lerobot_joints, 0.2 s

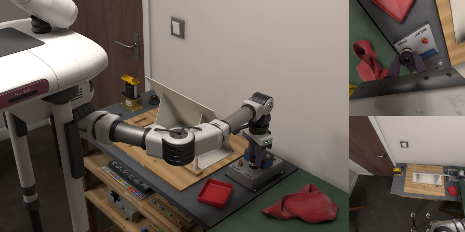R joints 78 90 -88 79 -91 92 -158, 709 -376 111, 0 0 -100, 37 93 0, 34. Torso joints 663. Base. Camera -409 -1055 1018, 63 60 -50, 69 -72 0
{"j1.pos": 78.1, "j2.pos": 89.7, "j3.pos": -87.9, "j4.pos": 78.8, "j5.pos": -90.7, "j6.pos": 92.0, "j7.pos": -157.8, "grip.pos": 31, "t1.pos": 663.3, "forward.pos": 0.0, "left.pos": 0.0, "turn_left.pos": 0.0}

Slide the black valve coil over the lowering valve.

{"j1.pos": 78.1, "j2.pos": 89.3, "j3.pos": -88.3, "j4.pos": 78.9, "j5.pos": -91.0, "j6.pos": 91.6, "j7.pos": -157.8, "grip.pos": 0, "t1.pos": 663.4, "forward.pos": 0.0, "left.pos": 0.0, "turn_left.pos": 0.0}
